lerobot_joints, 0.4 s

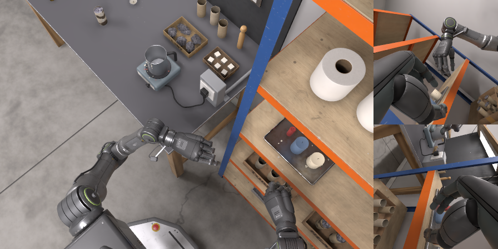R joints 40 17 131 47 -103 -45, 620 -150 213, 67 -2 -74, 14 98 11, 40, tips 18 26 148, 28 85 149, 8 85 149, -12 48 79, -25 46 71. L joints 20 27 134 -102 62 148, 523 116 211, 47 -62 -63, -7 68 -73, 24, tips 18 -27 148, 18 -85 149, 8 -52 88, -12 -48 78, -25 -47 71. Torso joints 640. Camera 267 -63 1448, 22 26 -94, 74 -67 -2
{"right_j1.pos": 40.1, "right_j2.pos": 17.3, "right_j3.pos": 131.0, "right_j4.pos": 46.8, "right_j5.pos": -103.2, "right_j6.pos": -45.2, "right_grip.pos": 35, "right_thumb_x.pos": 18.1, "right_thumb_y.pos": 26.3, "right_thumb_z.pos": 148.3, "right_index_x.pos": 28.0, "right_index_y.pos": 84.6, "right_index_z.pos": 149.2, "right_middle_x.pos": 7.5, "right_middle_y.pos": 84.6, "right_middle_z.pos": 149.2, "right_ring_x.pos": -11.6, "right_ring_y.pos": 47.7, "right_ring_z.pos": 78.9, "right_little_x.pos": -25.1, "right_little_y.pos": 46.0, "right_little_z.pos": 71.1, "left_j1.pos": 20.4, "left_j2.pos": 27.4, "left_j3.pos": 134.2, "left_j4.pos": -101.6, "left_j5.pos": 61.6, "left_j6.pos": 148.1, "left_grip.pos": 21, "left_thumb_x.pos": 17.6, "left_thumb_y.pos": -26.8, "left_thumb_z.pos": 147.7, "left_index_x.pos": 17.9, "left_index_y.pos": -84.8, "left_index_z.pos": 149.5, "left_middle_x.pos": 7.9, "left_middle_y.pos": -51.5, "left_middle_z.pos": 88.4, "left_ring_x.pos": -11.5, "left_ring_y.pos": -48.3, "left_ring_z.pos": 78.1, "left_little_x.pos": -25.3, "left_little_y.pos": -46.6, "left_little_z.pos": 70.9, "t1.pos": 640.3}

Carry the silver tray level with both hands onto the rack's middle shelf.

{"done": true}
